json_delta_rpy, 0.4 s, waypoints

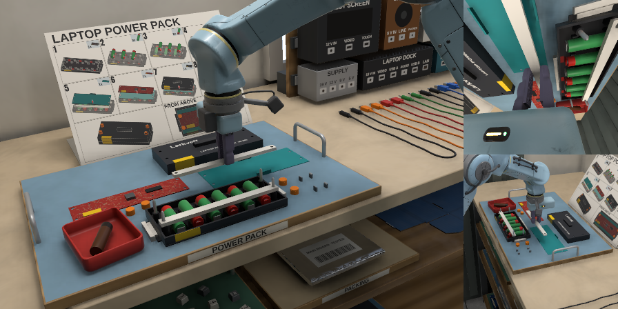R 544 230 72, -1 1 -100, -100 1 1, 13. Base. Camera -128 553 416, 82 -40 -42, -47 -88 -6

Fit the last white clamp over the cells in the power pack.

{"arm": {"position": {"x": -55.6, "y": 54.9, "z": 13.3}, "rotation": {"roll": -0.1, "pitch": 0.4, "yaw": 0.0}, "grip": 0.00}, "base": {"forward": -0.2, "left": 0.0, "turn_left": 0.0}}
